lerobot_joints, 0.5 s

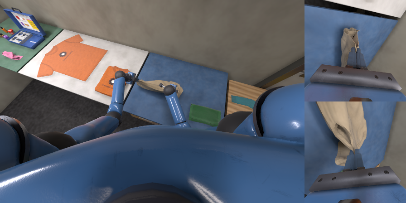R joints -11 -5 104 -27 -78 130, 494 -232 962, 43 -36 -83, 76 -36 55, 4. L joints -5 19 73 25 -67 -118, 637 74 962, 38 -43 -82, 76 -35 54, 5. Torso joints 834. Base. Head -6 67. Camera 88 -6 1735, 38 -4 -92, -11 -99 0
{"right_j1.pos": -11.3, "right_j2.pos": -5.0, "right_j3.pos": 104.1, "right_j4.pos": -26.6, "right_j5.pos": -77.5, "right_j6.pos": 129.8, "right_grip.pos": 4, "left_j1.pos": -5.4, "left_j2.pos": 19.4, "left_j3.pos": 73.1, "left_j4.pos": 25.4, "left_j5.pos": -67.3, "left_j6.pos": -118.1, "left_grip.pos": 5, "t1.pos": 833.9, "forward.pos": 0.0, "left.pos": 0.0, "turn_left.pos": 0.0, "pan.pos": -6.1, "tilt.pos": 67.2}

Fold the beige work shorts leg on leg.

{"right_j1.pos": -17.6, "right_j2.pos": -11.1, "right_j3.pos": 101.3, "right_j4.pos": -29.6, "right_j5.pos": -72.6, "right_j6.pos": 139.9, "right_grip.pos": 0, "left_j1.pos": -3.1, "left_j2.pos": 11.8, "left_j3.pos": 75.1, "left_j4.pos": 27.5, "left_j5.pos": -63.4, "left_j6.pos": -123.2, "left_grip.pos": 7, "t1.pos": 834.0, "forward.pos": 0.0, "left.pos": 0.1, "turn_left.pos": 0.0, "pan.pos": -6.1, "tilt.pos": 67.2}
